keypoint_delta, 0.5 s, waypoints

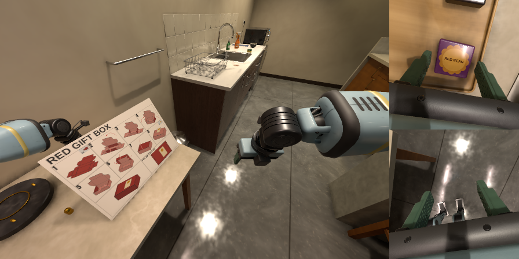R 188 393 269, 0 97 24, 100 0 0, 70. L -513 530 419, 11 97 22, 90 -1 -44, 70. Base. Head 0 42. Camera 570, 0 67 74, 100 0 0

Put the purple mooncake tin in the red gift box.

R500500500 L501512503482501510519500491 B500500500
